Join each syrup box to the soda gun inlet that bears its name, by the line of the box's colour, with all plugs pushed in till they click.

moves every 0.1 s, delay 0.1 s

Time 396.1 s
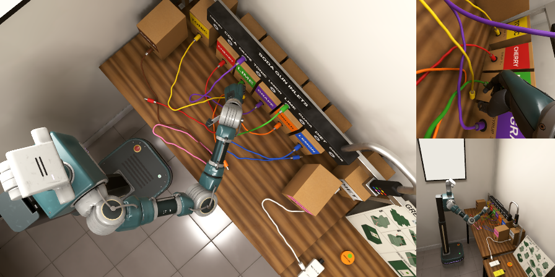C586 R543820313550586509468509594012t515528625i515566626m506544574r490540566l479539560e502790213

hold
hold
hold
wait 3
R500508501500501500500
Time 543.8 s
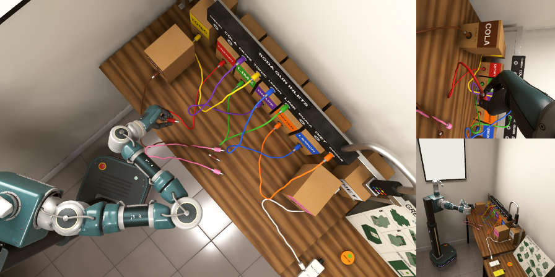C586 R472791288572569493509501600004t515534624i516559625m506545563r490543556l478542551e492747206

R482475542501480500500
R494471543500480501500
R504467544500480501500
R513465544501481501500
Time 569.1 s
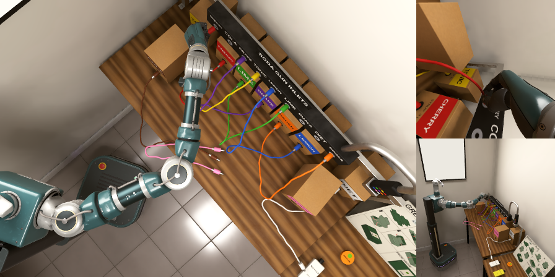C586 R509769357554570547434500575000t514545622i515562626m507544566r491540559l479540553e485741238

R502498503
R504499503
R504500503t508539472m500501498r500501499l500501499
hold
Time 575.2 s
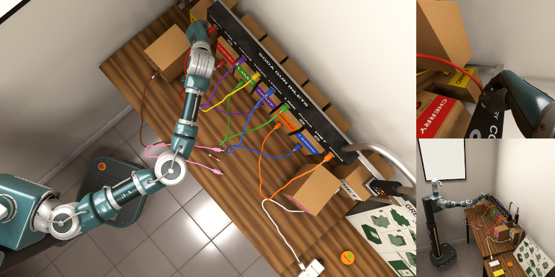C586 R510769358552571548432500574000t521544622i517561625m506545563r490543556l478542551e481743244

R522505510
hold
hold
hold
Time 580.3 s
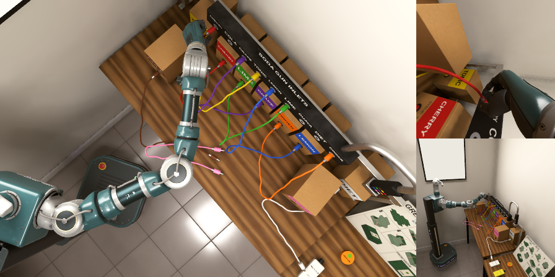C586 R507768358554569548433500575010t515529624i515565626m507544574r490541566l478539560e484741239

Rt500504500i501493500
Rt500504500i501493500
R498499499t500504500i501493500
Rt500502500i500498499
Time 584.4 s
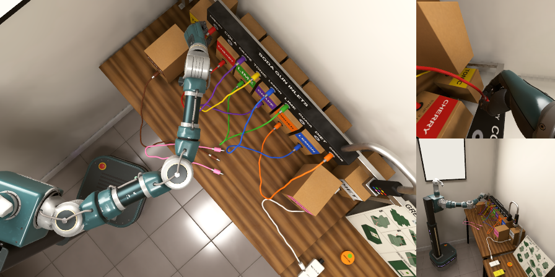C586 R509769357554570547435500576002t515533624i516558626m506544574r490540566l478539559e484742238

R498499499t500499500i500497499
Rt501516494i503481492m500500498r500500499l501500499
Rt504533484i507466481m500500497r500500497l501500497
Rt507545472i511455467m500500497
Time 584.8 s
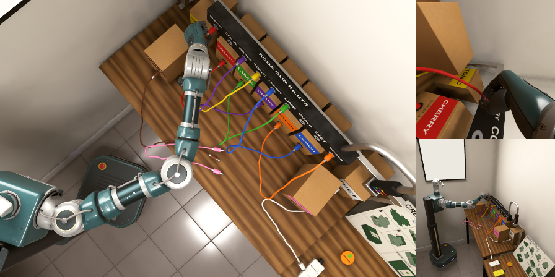C586 R509769358554570547435500576000t515535624i516554625m506544573r491540565l479539559e484742238

Rt507544473m500500497r500500497
Rt507536478i508467475m500500497r500500497l500500498
Rt509536477i508465473m500500497l500500498
Rt504494503i499504502m500500505r499500504l500500504
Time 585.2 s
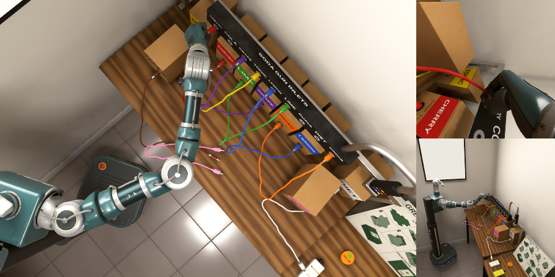C586 R509770357554570547435500576000t511542622i518546623m506544570r491540562l479539556e485742238

Ri499503502
hold
Rt502502500m500500501
Rt503524491i504480490m500500498r500501499l500500499
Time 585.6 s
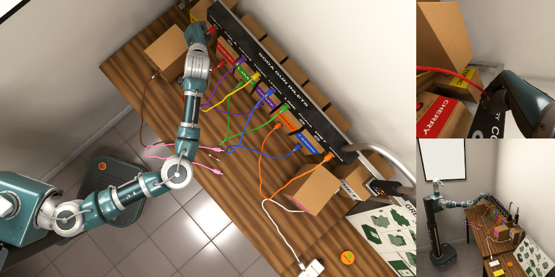C586 R508769358554569547435500576000t515536624i517550625m506544574r490540565l479539560e484742238

Rt505539479i508465477m500500497r500500497l500500497
Rt504535482i507469480m500500497l501500497
Rt503526488i505478487m500500497r500500497
Rt503523490i504480489m500500497r500500497l501501498
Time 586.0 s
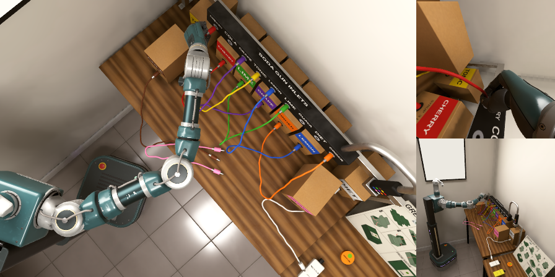C586 R509770357554570547435500576000t515541623i517547624m506544572r490540563l479539557e484742238

Rt504525489i504479488m500500497l501500498
Rt504527487i505476486m500500497r500500497l500500498
Rt505532483i506471482m500500497l500500498
Rt506537479i507466477m500500497r500501497l500500498
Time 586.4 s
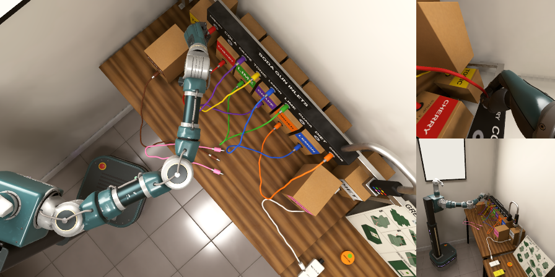C586 R509770357554570547435500576000t514540624i518548624m506544568r490540560l479540555e485742238

Rt507541475i508463473m500500497l500501498
Rt509544471i510460468m500500497r500501498l500501498
Rt510547467i511457464m500501498
Rr500501499l500501499
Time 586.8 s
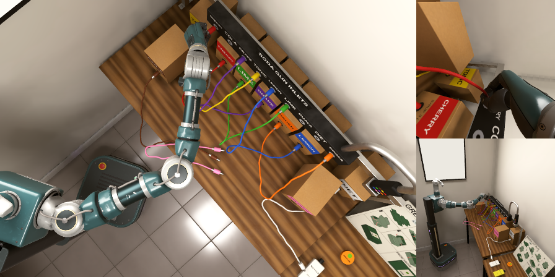C586 R509770357554570547435500576000t513541623i518548624m506544564r490541557l478541552e485742238

Rm500501499l500501499
Ri511457463r500501499
Rr500501499
Rt511542471i510459467
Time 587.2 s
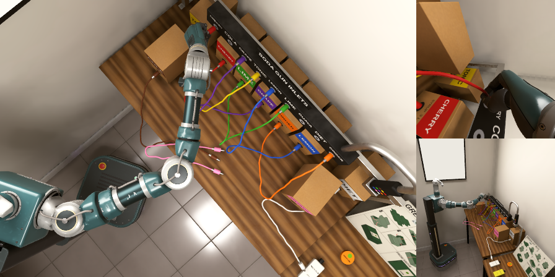C586 R509770357554570547435500576000t511543622i518548624m506545563r490542556l478542551e485742238

Rt508526485i505474483m500499504r500500503l501499502
Rt505500499i500502498m500500507r500499504l500499504
Rt504487502i498516501m500499509r500498508l501498507
Rt503486502i497517502m500500506r500500505l501498506
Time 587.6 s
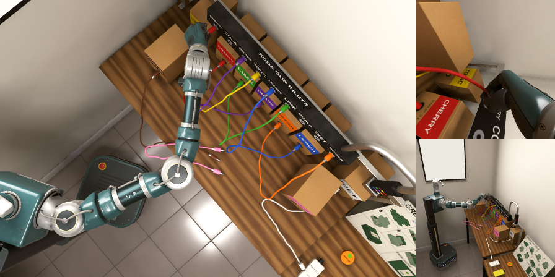C586 R509770357554570547435500576000t514541623i518550623m506545568r490541559l478541554e484742238

Rt500489501r500500504
Rt500495501i499505501m500500502r500500502l500500502
Rt500499500l500500501
R498500498t500501500r500499502
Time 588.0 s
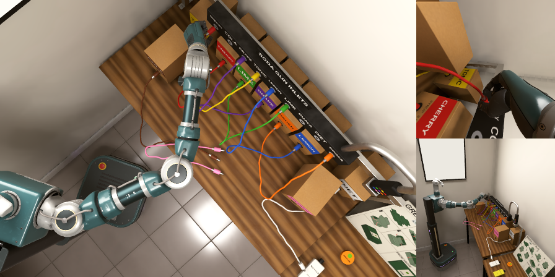C586 R508769358554569547434500576011t515528624i515565626m506544573r490541565l479539559e484742238

R496498497m500499501
R496497496
hold
hold
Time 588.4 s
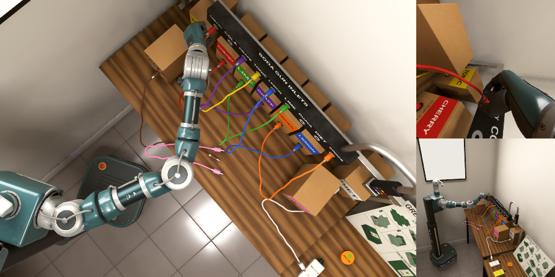C586 R508769357554569547435500576010t515529624i515565626m506544574r490540566l479539559e485742238

R498499499
hold
hold
hold
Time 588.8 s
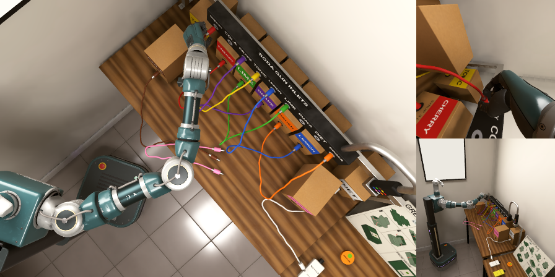C586 R508769357554570547435500576010t515529624i515565626m506543574r490540566l479539559e485742237

hold
R498499500t500504500i500494500
R498500501
R497500501t500504500i501494500
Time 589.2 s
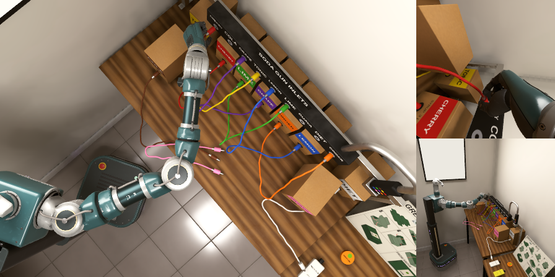C586 R508769357554570547435500576005t515532624i515560626m506543574r490540566l479539559e485742238

Rt499500500i500498499
Rt501509497i502489496m500500499r500500499l500500499
Rt500501500i500499500m500501500r499500500l501500500
Rt501507498i501493498m500500499r500500499
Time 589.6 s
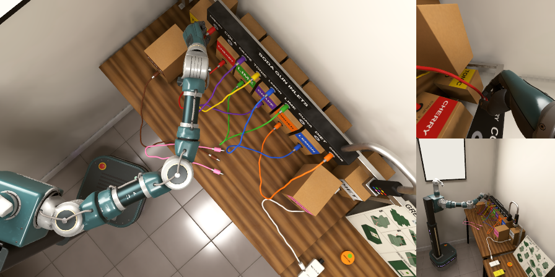C586 R508769357554569547435500576000t515535624i516556625m506544574r490540566l479539559e485742238

Rt502520492i503480491m500500497r500501498l500501498
Rt504532485i506469483r500500497l500500497
Rt503528488i502473486m500500497r500500497
Rt502522491i498482491m500500497r500500497l501500498
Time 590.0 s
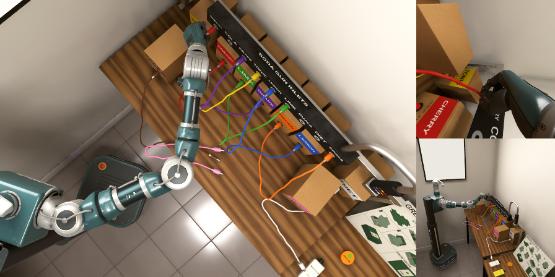C586 R508769357554570547435500576000t515538623i521550623m506544571r490540564l479539557e485742238

Rt504522491m500500497r500500497l501501498
Rt504517494i502486494m500500497r500500497l501501498
Rt504512496i501491496m500500497r500500497l500500498
Rt503509498i500494498m500500497l500500498
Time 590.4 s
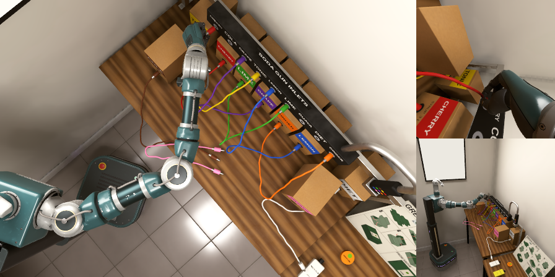C586 R507769357554570547435500576000t514538623i519550624m506544567r490540560l479540554e485742238

Rt502506499i499497499m500500497r500501497l500500498
Rt503505499i500498500l500501498
Rt503504499i500499500m500501499r499501499l500501499
Ri499499500m500501501r499502500l500501501
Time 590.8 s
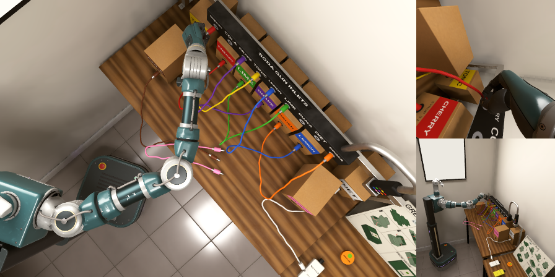C586 R507769357554570547434500576000t513537624i518551624m506544564r491541557l479541552e485742238

Rt502504499i499500500m500500502r499501502l500500502
Rt502503499m500499503
Ri500501500m500499503r500499503l501499502
R503499500t503503500m500500503l501499502
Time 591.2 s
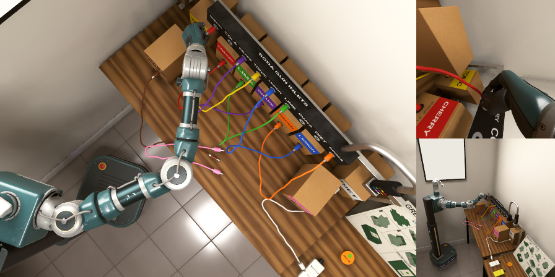C586 R507769357554570547434500575000t512536624i517551624m506544567r490542559l478541554e485742238

R504499500i499502501m500500503r500499503l501499502
R506499501t502502500
R508499502m500500502r500500502l500500502
R509500502
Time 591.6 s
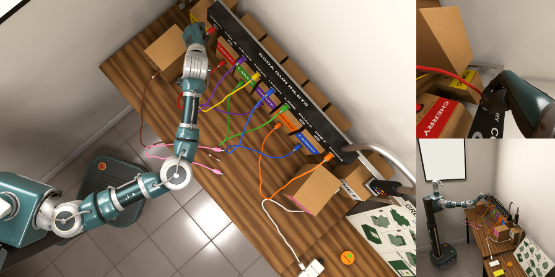C586 R507769357554570547434500575000t513536624i517551624m506544570r490540562l479540556e484742238

R510501503r500500501l500500501
Rm500500501
R510500502r500500501
hold
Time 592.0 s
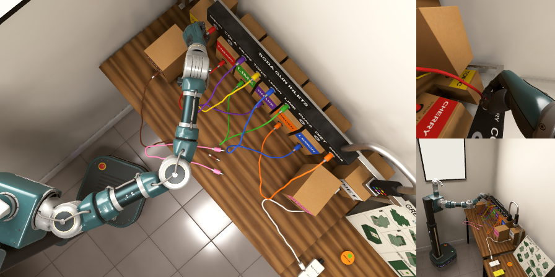C586 R507769357553570547434500575000t513535625i517550624m506544571r490541563l478540557e484742239

hold
R509500503
R511501504
R514501506l500500501
R516501506
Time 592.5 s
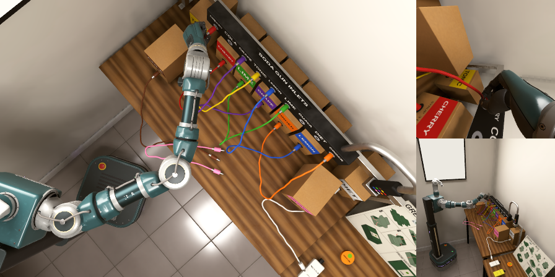C586 R508769357553570547434500575000t513535625i517550624m506544572r490541564l478540557e484742239

R518501506
R517503505m500500501e498496505
R518503505l501500500
R519503506
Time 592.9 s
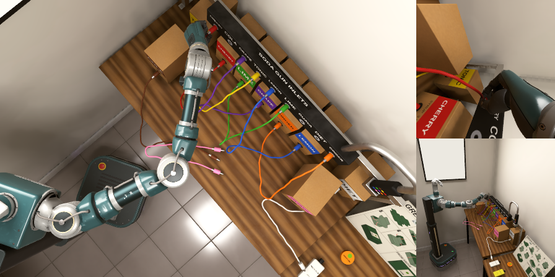C586 R509769358553570547433500575000t514535625i518550624m506544572r490541564l478540558e483742241

hold
hold
hold
hold
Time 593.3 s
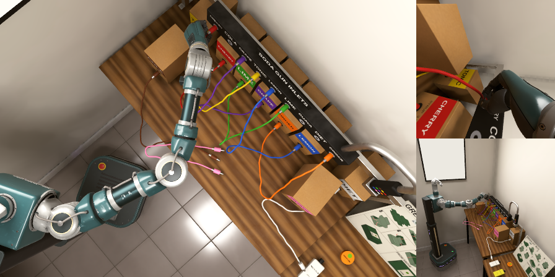C586 R509768358553571547433500574000t514534625i518550624m506544572r490541564l479540558e483741242

R508502501
R499500498t501502500i498506502
R497500498t501496500i498511502m500500501r500500501l500500501
R497498498t501492500i498516501m500500502r500500502
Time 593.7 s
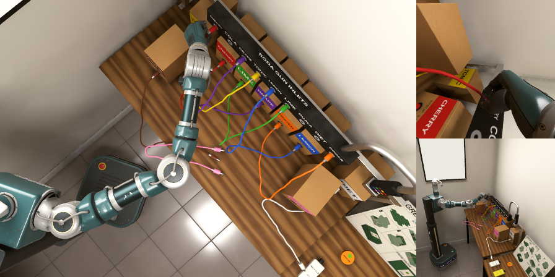C586 R508769357554570547434500575000t514535625i517551624m506544572r490541564l479540558e484741239

R497491498t501491500i498516501
R491481497i499510500
R485472496i499504500
R481470498i500501500
